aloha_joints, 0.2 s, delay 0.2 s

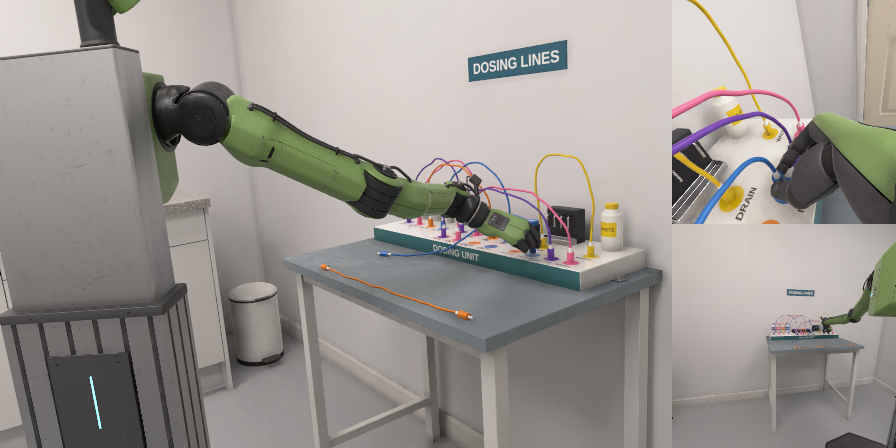R joints 12 57 50 -62 145, 374 -807 871, 48 -55 -68, -78 -63 -3, 1, tips 16 36 124, 19 60 126, 7 45 63, -10 43 56. Torso joints 696. Base. Camera -946 -472 1220, 98 9 -19, 7 -99 -9
[0.215, 0.992, 0.871, -1.076, 2.535, 0.01, 0.016, 0.036, 0.124, 0.019, 0.060, 0.126, 0.007, 0.045, 0.063, -0.010, 0.043, 0.056, 0.696, 0.000, 0.000, 0.000]

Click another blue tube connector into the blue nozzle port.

[0.214, 1.000, 0.898, -1.127, 2.541, 0.09, 0.015, 0.029, 0.124, 0.015, 0.065, 0.125, 0.007, 0.045, 0.064, -0.010, 0.043, 0.057, 0.696, 0.000, 0.000, 0.000]
